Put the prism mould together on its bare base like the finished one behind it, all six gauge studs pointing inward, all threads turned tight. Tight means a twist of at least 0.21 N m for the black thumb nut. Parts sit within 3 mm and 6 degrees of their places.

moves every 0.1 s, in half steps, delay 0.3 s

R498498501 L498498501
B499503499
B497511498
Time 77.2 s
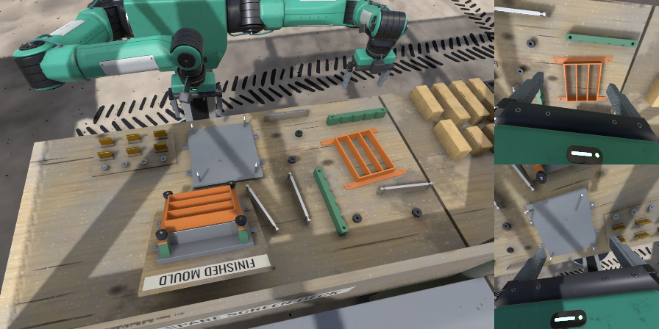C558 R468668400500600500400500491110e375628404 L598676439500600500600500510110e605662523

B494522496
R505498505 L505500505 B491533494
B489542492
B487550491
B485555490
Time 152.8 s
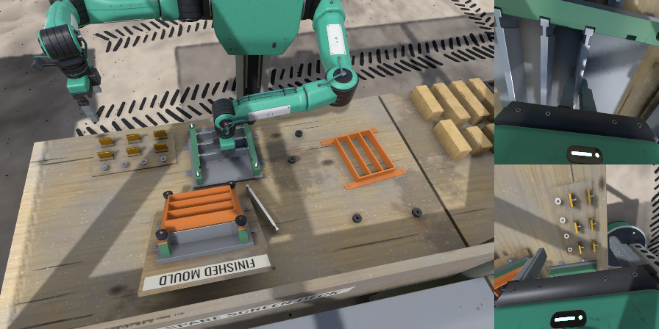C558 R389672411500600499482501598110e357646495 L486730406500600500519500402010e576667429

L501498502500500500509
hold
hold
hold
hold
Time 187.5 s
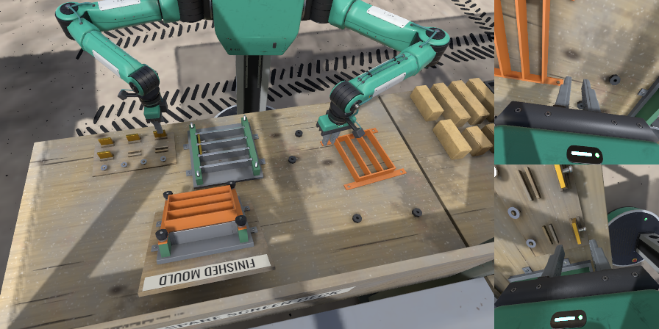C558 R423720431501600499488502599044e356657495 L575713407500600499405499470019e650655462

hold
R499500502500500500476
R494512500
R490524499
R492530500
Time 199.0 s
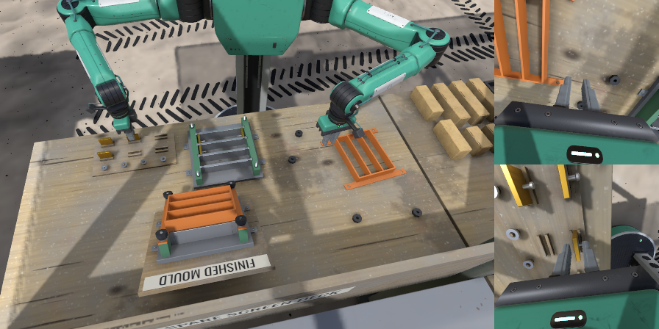C558 R396729426500600499480501598020e353658508 L575713407500600500405499470019e650655462

hold
hold
R501486502
R501472502
R506456500500504500500
R514446496500508500500
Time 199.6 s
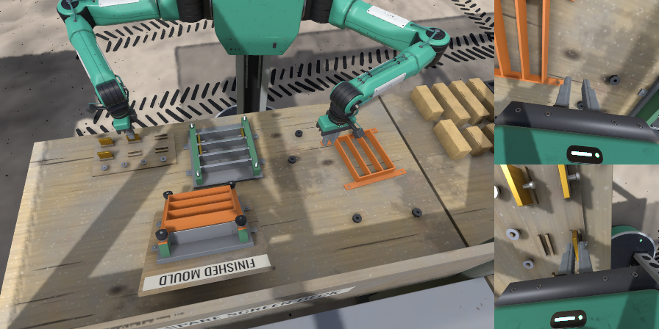C558 R396729426500600499480501598007e353658508 L575713407500600500405499470019e650655462

R536452490500522500500
R561466482500538500500e512486449 Le498502499
R580480473499550502500e520484431
R597486467500560500500e529488413
R601490468500564500500e533490412
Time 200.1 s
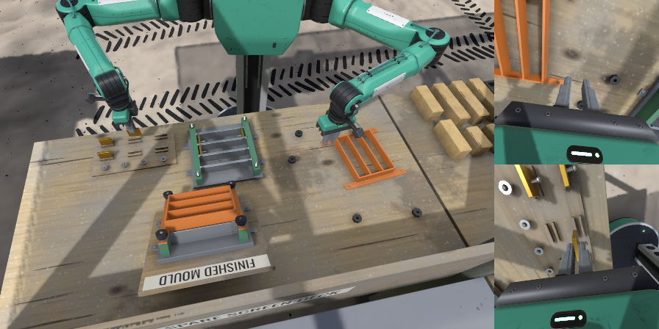C558 R400718425501600499489501599007e353657506 L575713407500600499405499470019e650655462

R599490468500564500500
R601490468498564499500
R601492468498566499500
R599494468500566500500
R599494468500564500500
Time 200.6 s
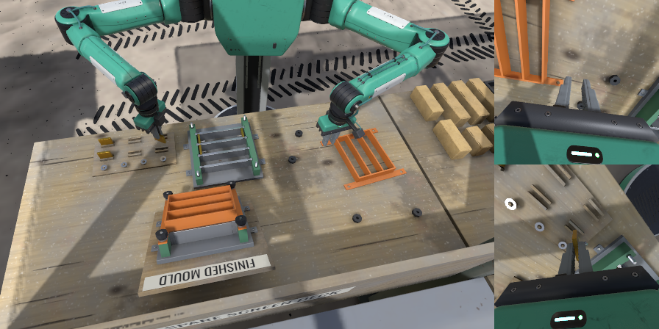C558 R428715415500600500549500587007e361653484 L575713407500600500405499470019e650656462

R599496468498564499500e564492423
R596496469498562499500e569490426
R582498474500554500500
R562500480500540500500
R532500490498522499500
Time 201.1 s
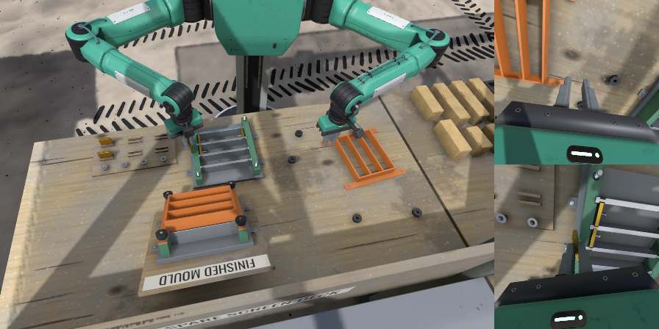C558 R456714406500600499591500542007e377652461 L575713407500600500405499470019e650655462

R509498498
hold
hold
hold
hold
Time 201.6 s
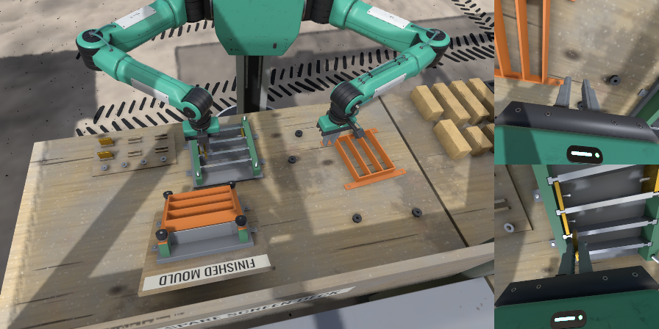C558 R467714402500600499598500518007e388651451 L575713407500600500405499470019e650655462

R498498499502502499500
R495498495506502500500
R493498488510500503500
R494498484513500504500
R493498481514500502500
R492498483514500502500
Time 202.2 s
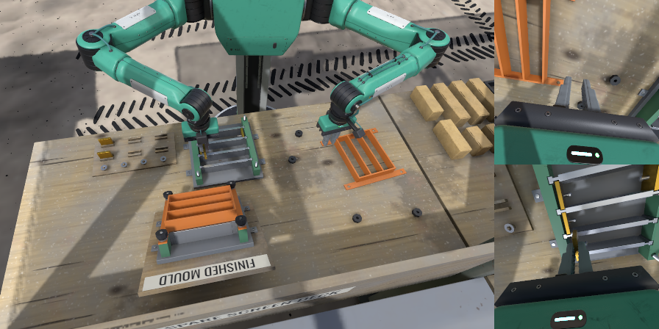C558 R467714401500600501598499518007e388652451 L575713407500600500405499470019e650655462

R493496488510500501500
R494498492506500502500
R497504497
R500508500
R499510502
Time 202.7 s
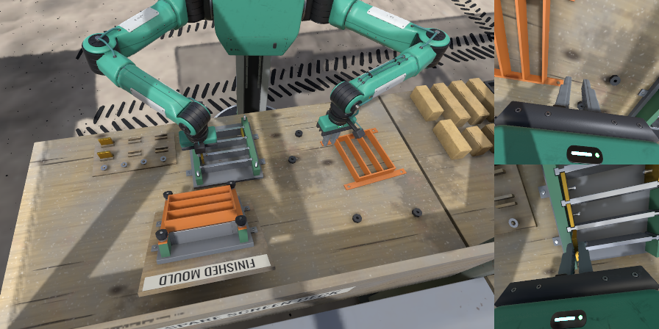C558 R465714396498599513598500518007e393652447 L575713407500600500405499470019e650655462

R499512502
R500508500
R501506498
R499506502488500497500
R500508508474500495500
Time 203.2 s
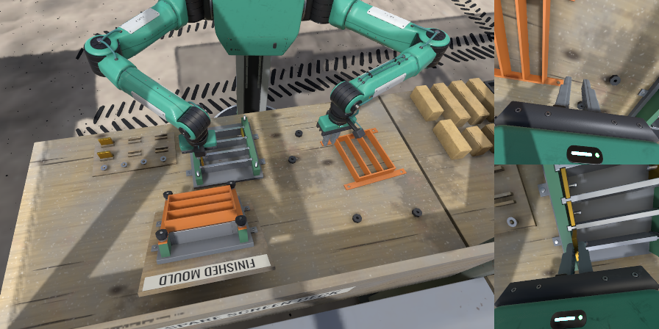C558 R464717395497599515598500518007e394653446 L575713407499600500405499470019e650655462

R498514508474500495500
R498520508485500496500
R500520506
R501518504
R501512502
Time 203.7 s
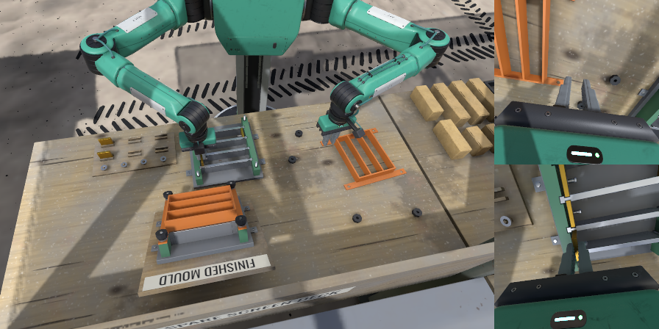C558 R464720396500600502598500518007e389655450 L575713407500600499405499470019e650655462

R501506502
hold
hold
hold
R499498502500500500510
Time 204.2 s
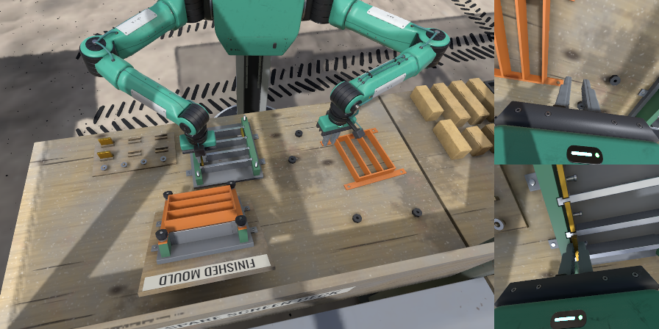C558 R464725396501600499598499518007e388657450 L575713407500600500405499470019e650655462

R499498502500500500509e502492499
Re505494495
hold
hold
R499500502
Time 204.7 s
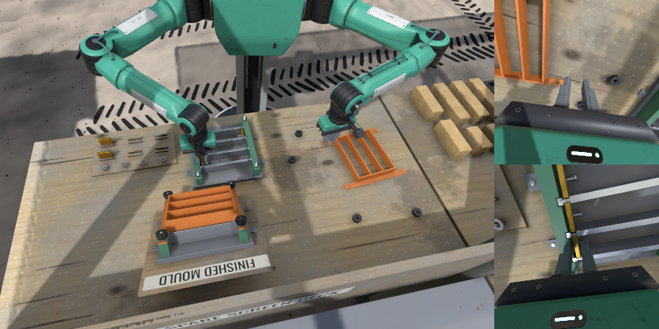C558 R464725396501600499598500518016e388656450 L575713407499600500405499470019e650656462

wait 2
R499496502
R499492502
R495486503498502499500
R488484505498506499528
R465486507500518500500
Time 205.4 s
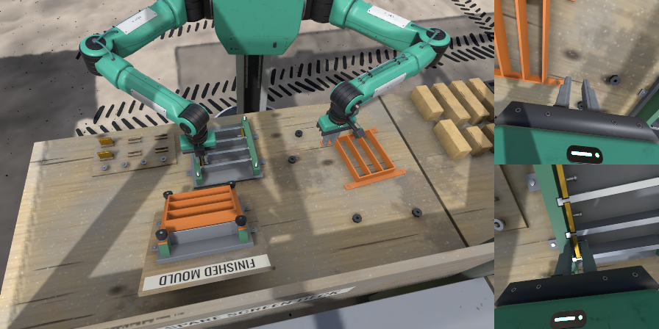C558 R464725396501600499598500518016e389656450 L575713407500600500405499470019e650655462

R440490508500530500500
R416494509500540500500
R401496511500546500500
R396496514500550500500
R398496515500550500500
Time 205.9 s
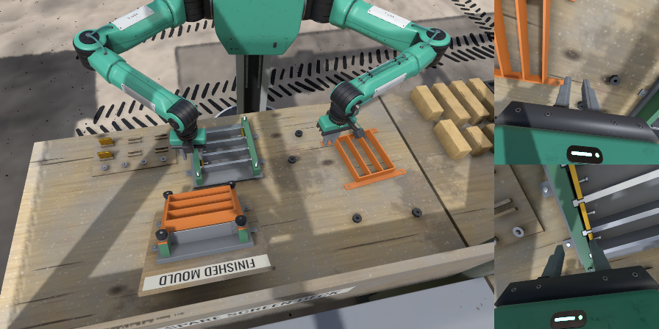C558 R454722397501600499600499500044e383655455 L575713407499600500405499470019e650655462

R399496513500550500500e457496556 Le496502499
R397496512502552501500
R399494513502550501500
R399494513500550500500
R396496514500550500500
